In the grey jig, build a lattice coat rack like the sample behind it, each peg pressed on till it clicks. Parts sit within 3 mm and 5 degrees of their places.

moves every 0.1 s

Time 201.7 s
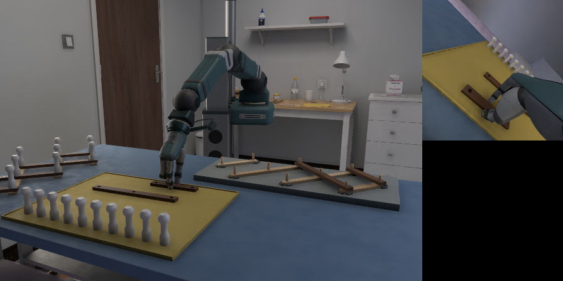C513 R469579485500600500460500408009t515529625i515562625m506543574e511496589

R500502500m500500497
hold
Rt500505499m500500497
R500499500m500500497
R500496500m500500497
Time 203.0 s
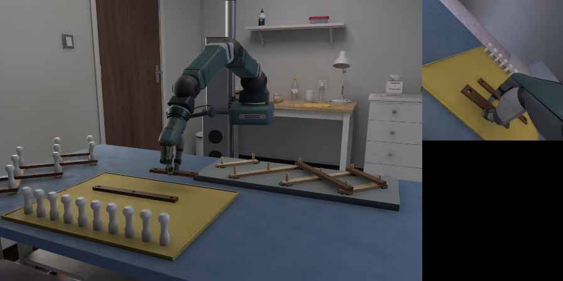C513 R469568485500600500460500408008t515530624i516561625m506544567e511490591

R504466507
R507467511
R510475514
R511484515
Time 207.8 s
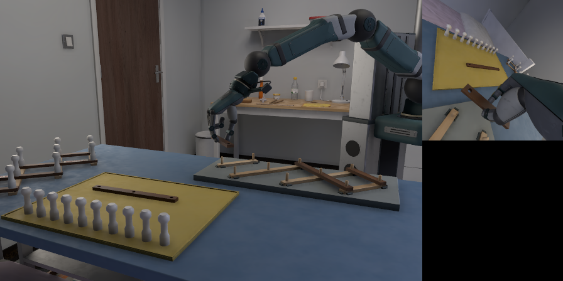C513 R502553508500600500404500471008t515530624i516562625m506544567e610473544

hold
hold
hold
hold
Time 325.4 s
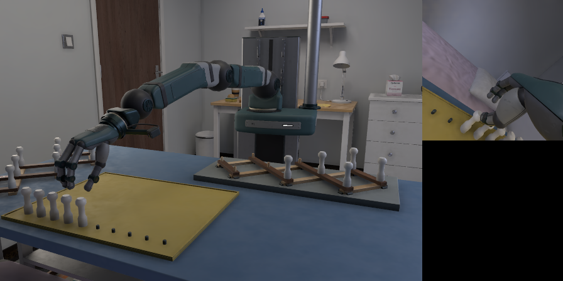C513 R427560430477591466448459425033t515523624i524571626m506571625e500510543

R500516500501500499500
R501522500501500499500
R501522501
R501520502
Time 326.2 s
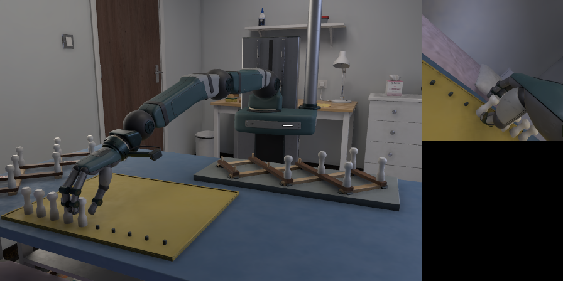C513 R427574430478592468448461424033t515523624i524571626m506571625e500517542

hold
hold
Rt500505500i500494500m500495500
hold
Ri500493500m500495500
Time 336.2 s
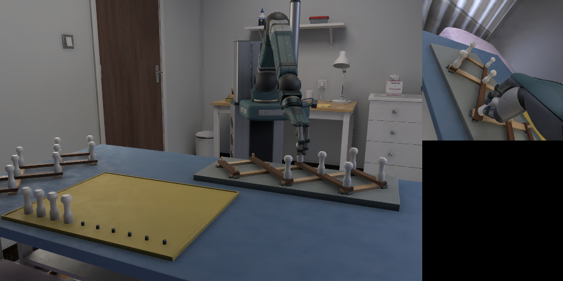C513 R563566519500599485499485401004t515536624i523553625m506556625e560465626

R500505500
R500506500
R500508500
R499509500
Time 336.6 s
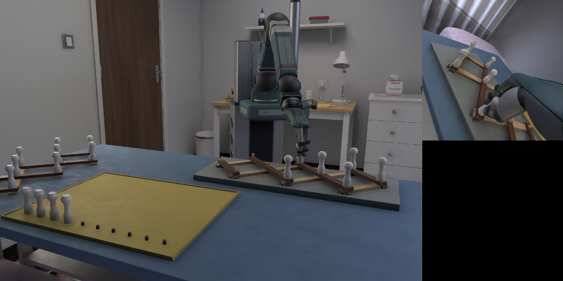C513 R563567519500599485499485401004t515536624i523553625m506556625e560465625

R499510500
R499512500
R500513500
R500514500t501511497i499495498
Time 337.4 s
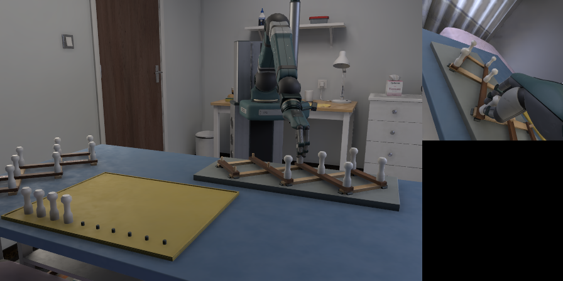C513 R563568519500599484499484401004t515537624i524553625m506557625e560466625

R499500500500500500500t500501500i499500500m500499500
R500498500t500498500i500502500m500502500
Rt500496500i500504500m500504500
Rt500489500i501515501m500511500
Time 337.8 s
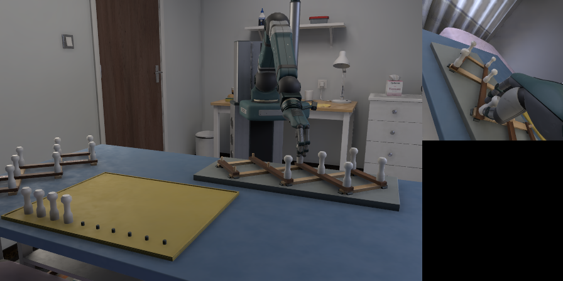C513 R563567519500599484499484401011t515533624i524557625m506560625e560465625

Rt500485500i500518500m500512500
Rt500491501i500512500
Rt500497500i500504499
hold
R500498500i500499500
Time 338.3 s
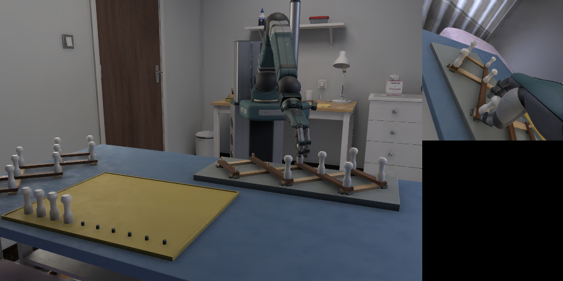C513 R563567519500599484499484401034t515523624i524571625m506571625e560465625

R500489500
R500479499
R504470496499499500500
R510468491498498500500
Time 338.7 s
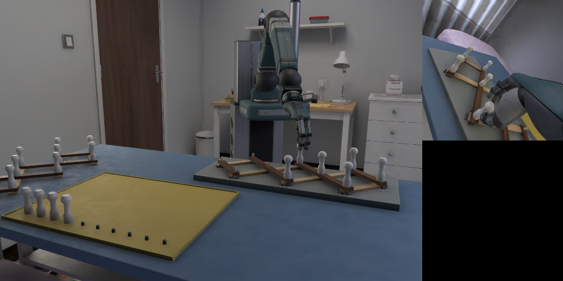C513 R563560519500599483499483401033t515523624i524571625m506571625e560462628

R523477481496496500500
R534489473495495500500
R541497468494494500500
R542499469493494499500
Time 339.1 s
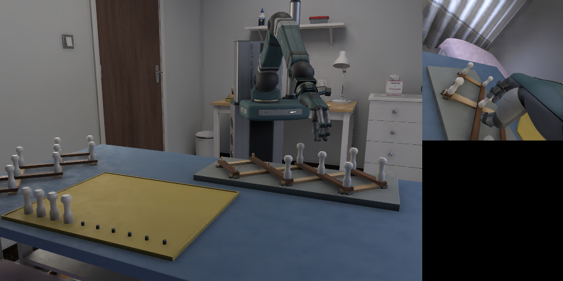C513 R576553508501597477506477403033t515523624i524571625m506571625e565465625

R543500471493494499500
R545500473493494499500
R545501475493494499500
R543501477493494499500
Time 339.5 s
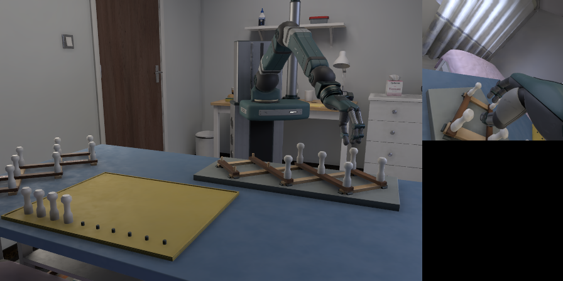C513 R594553496505595468514468406033t515523624i524571625m506571625e572475619

R537500481494495499500
R531500485496496499500
R522500490497497499500
R515500494
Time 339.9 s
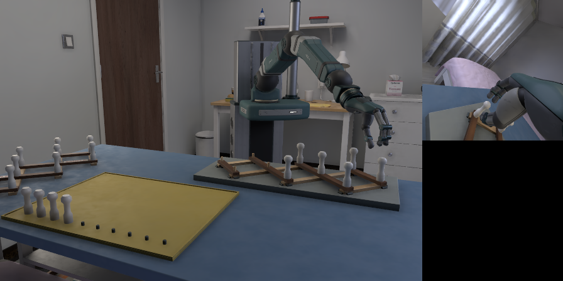C513 R607553489508593463519462409033t515523624i524571625m506571625e577483615

R508500497498499499500
hold
hold
R500500500500500500500
B500500499
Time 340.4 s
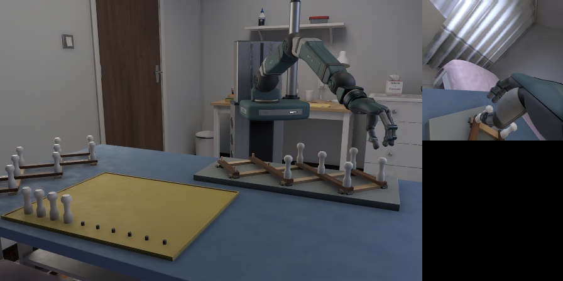C513 R609553489509592462520461410033t515523624i524571625m506571625e577485614

B500500495
B500500486
B500500476
R498500500 B501500465
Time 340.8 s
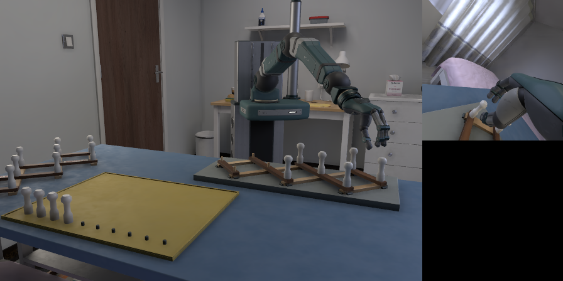C513 R601553487507592461516461409033t515523624i524571625m506571625e574485614

B501500456
B501500449
R499499500 B500500441
B500500434
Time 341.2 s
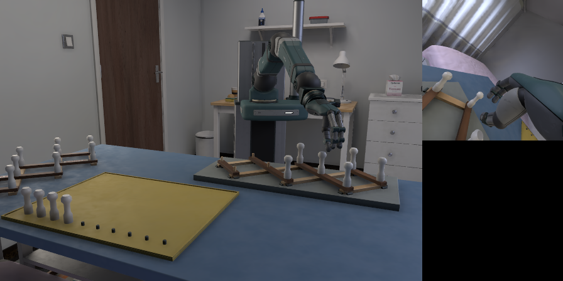C513 R569553482501592461503461408033t515523624i524571625m506571625e561484612

B501500427
R499500500 B501500423
B501500420
R500500501500500500500 B500500418
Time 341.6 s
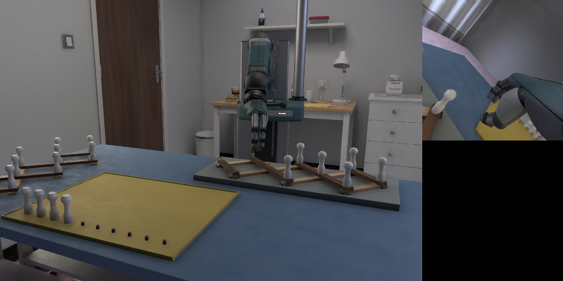C513 R519553485493592462483461410033t515523624i524571625m506571625e540484613

B501500416
R499500500 B501500417
B501500419
R500500500 B500499422
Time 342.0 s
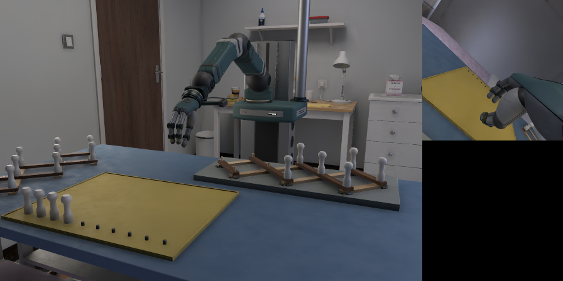C513 R467553500483592465461461417033t515523624i524571625m506571625e519484619

B500499425
B500499431
R500500500 B500499437
B500499444
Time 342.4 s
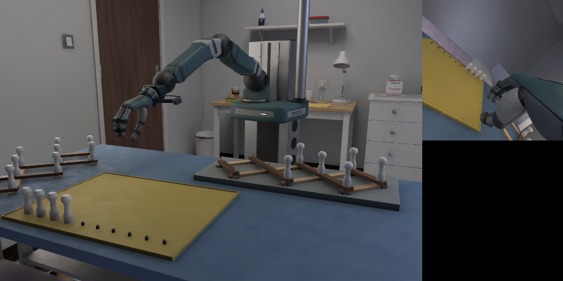C513 R428553523477592469445461426033t515523624i524571625m506571625e502484629

B500499452
R501500500 B500499461
B500499471
B500499481
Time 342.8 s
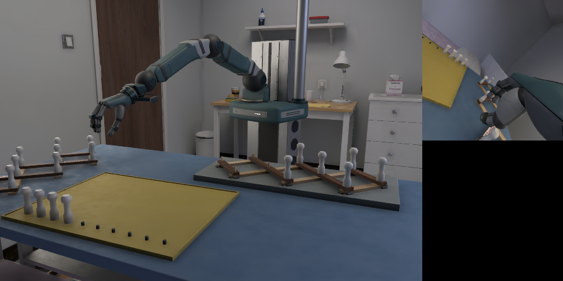C513 R407553539473592472437461433033t515523624i524571625m506571625e494484636

R500500499
R501500499 B504499501
B514499508
B527500517
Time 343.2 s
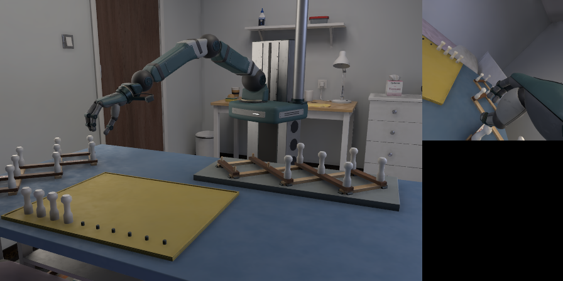C513 R403552541472592472435461435033t515523624i524571625m506571625e491484636

B540501530
R501501497 B550502538
B558502540
B564503542
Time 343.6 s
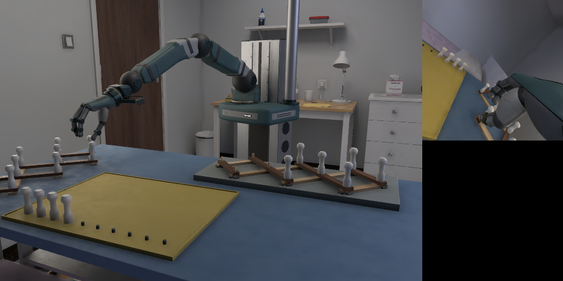C513 R400553517475592470440461430033t515523624i524571625m506571625e481484618

R500500500500500500500 B567504544
B567504543
B565504539
B561504535
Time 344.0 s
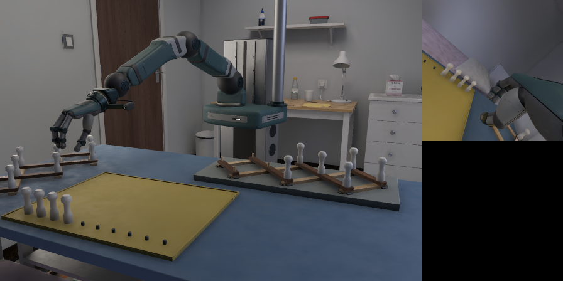C513 R401553481478592467448461424033t515523624i524571625m506571625e471484591

B553504531
B544503523
R500499501 B533503515
R498499502 B521502508
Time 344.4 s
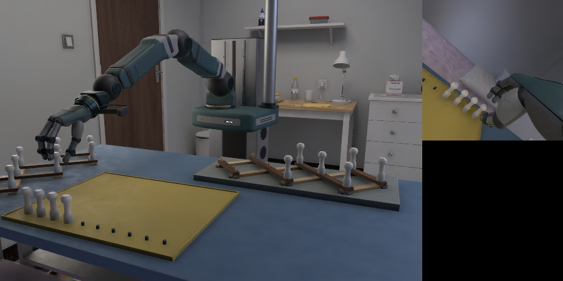C513 R404553457481592466454461420033t515523624i524571625m506571625e465484571

hold
hold
R501499501
hold
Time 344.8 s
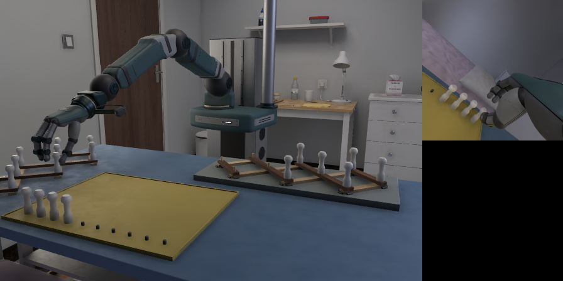C513 R404553455481592466454461420033t515523624i524571625m506571625e464484570

hold
hold
R501500499 B500500500
R505500492500499500500
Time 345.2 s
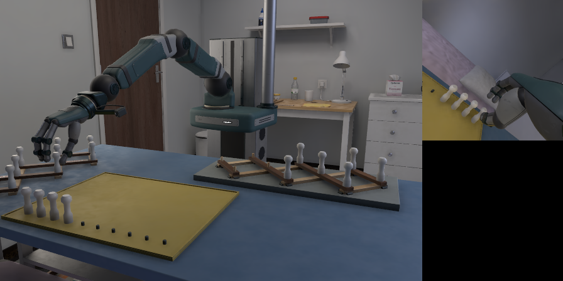C513 R404553455481592466454461420033t515523624i524571625m506571625e464484570

R510500483500498500500
R515501474500496500500
R519502468500496501500
R521504467499495501500
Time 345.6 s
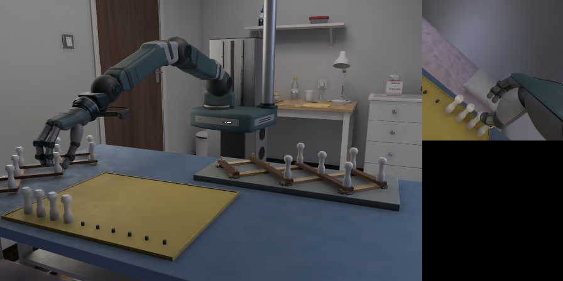C513 R409553445482592465458461418033t515523624i524571625m506571625e466493565

R522506468499496500500
R518510475499497500500
R513513482499497500500
R507512491
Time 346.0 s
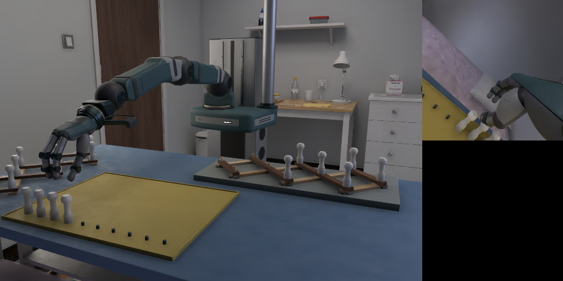C513 R417557435484592464463460416033t515523624i524571625m506571625e468509559

R503510496
R501505499
R500502500500500500500
hold
hold
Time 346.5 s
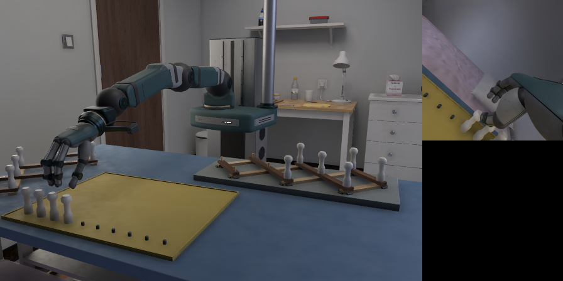C513 R417560434484592463463460416033t515523624i524571625m506571625e468512559

R500508500
R500516500
R500522501
R500522502
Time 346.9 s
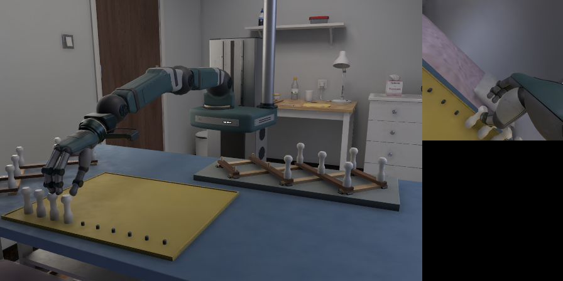C513 R417565434484592463463460416033t515523624i524571625m506571625e468515559

R501520502
R501517502
R501514502
R500509501
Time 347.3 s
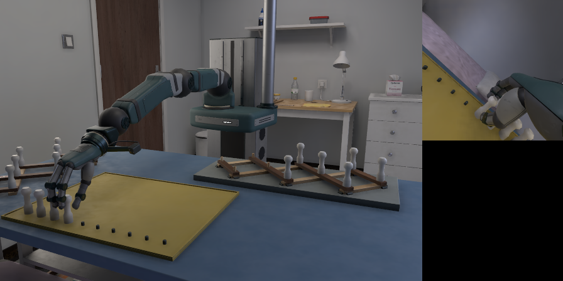C513 R418573435484592463463460416033t515523624i524571625m506571625e468517558

hold
hold
hold
Rt500504500i500495500m500495500
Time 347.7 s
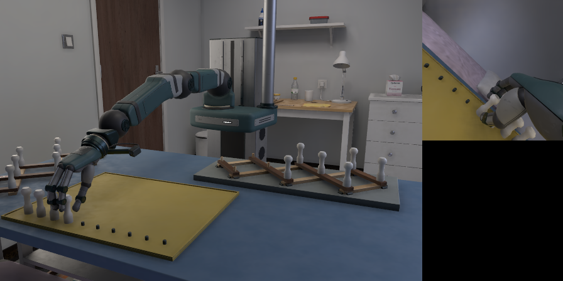C513 R418574435484592463463460416033t515523624i524571625m506571625e468518558

hold
Ri500495500m500495500
Rt500503500i500495500m500495500
Rt500503500i500495500m500495500
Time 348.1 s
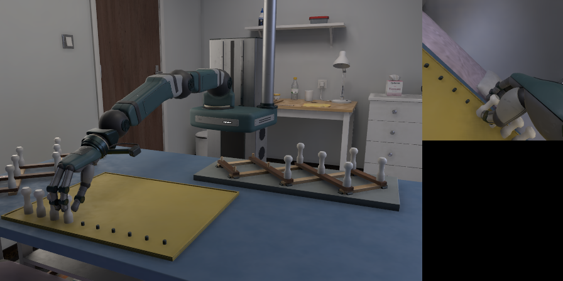C513 R418574435484592463463460416022t515527624i524564625m506564625e468518558

Rt500503500i500495500m500495500
Rt500503500i500495500m500495500
Rt500504500i500495500m500495500
Ri500494500m500495500
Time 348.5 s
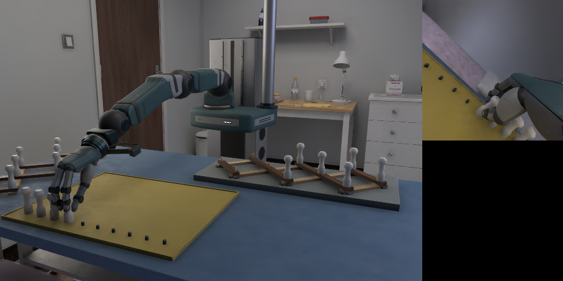C513 R418574435484592463463460416011t516531624i524557626m506558625e468518558

Rt500504500i500494500m500495500
Rt499504500i500494500m500495500
Rt499500500i499498500m500499500
Rt501506498i499497498m500498498
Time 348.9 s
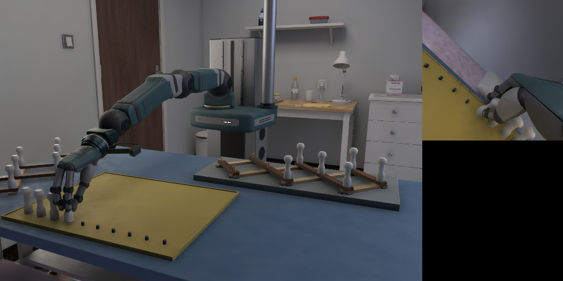C513 R418574435484592463463460416008t515531625i524553626m506554626e468518558

Rt502511496i498496497m500497497
Rt502514496i499495498m500495497
hold
R500496500
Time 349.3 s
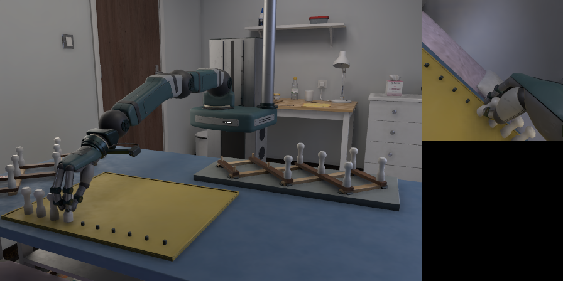C513 R418574435484592464463460416005t515534624i524553625m507554625e468518558

R500491500m499494498
R500485500
R500481500
R501476500
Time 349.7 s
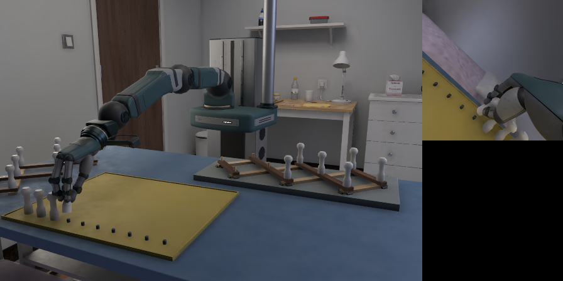C513 R418567435484592463463460416004t516534624i524553625m506554625e468514559

R502468500
R510463502500499500500
R522463505501497500500
R536468507502496499500
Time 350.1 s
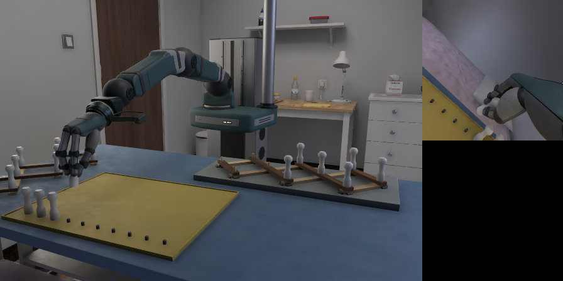C513 R424552436485592463465460415004t516534624i524553625m506554625e471500560

R546479509502495499500
R552489512503494499500
R553496514503494499500
R553499515503493499500
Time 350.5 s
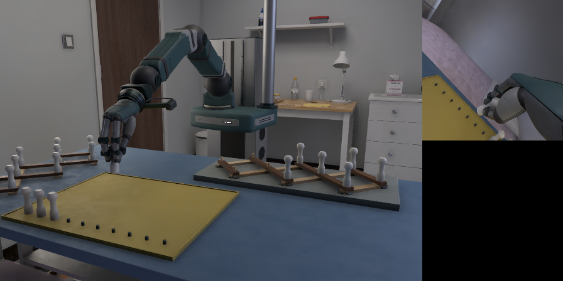C513 R445548441489593465472464411004t516534624i524553625m506554625e479481565

R553500516503493499500
R553500518503493499500
R553500520503493499500
R552500521503493499500
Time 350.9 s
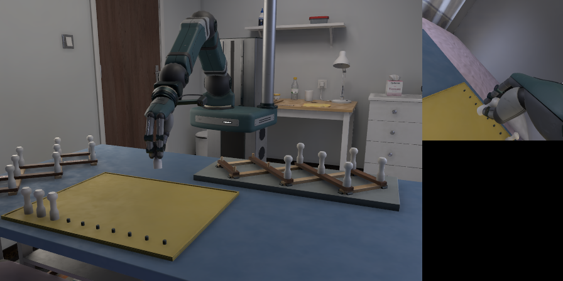C513 R467548449493594468481467407004t516534624i524553625m506554625e488470570

R551500523503493499500
R550499525503493499500
R550499527503493499500
R549500528503493499500
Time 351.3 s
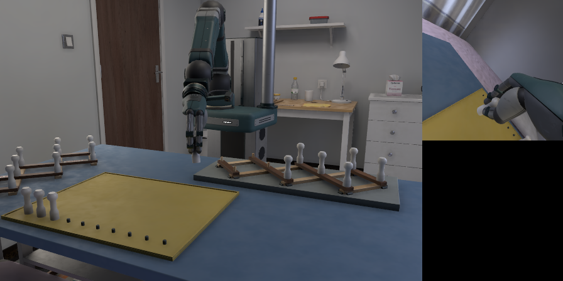C513 R488548460497596471490470405004t516534624i524553625m506554625e495461577

R547500530504493499500
R546500531504493500500
R545500533503492500500
R544500535503492500500
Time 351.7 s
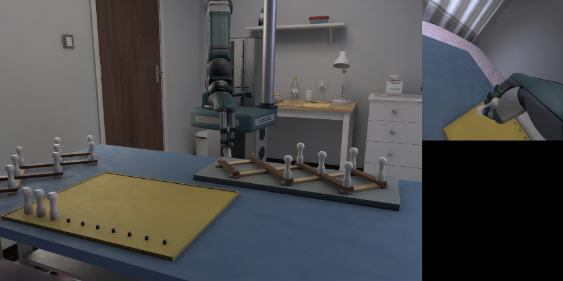C513 R507549474500597474501474403004t516534624i524553625m506554625e502454585

R543500537504492500500
R541500539504492500500
R540500540504492500500
R538500541504492500500
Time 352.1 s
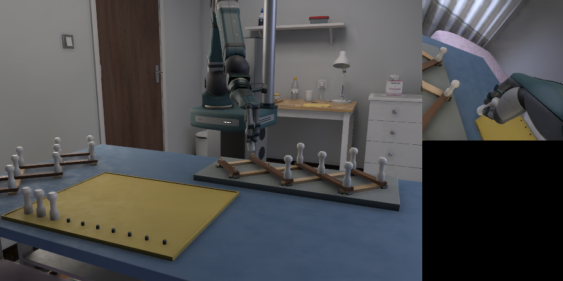C513 R523549491502598479512479403004t516534624i524553625m506554625e507447595

R536502542504492500500
R532506540503493500500
R526513535503494500500
R519519526502496500500
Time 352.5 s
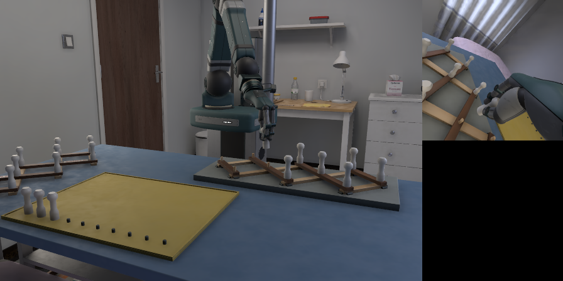C513 R535552506503599483522483404004t516534624i524553625m506554625e509443603

R511522515502497500500t500512496m500495497
R506520507
R503515502
R501508501
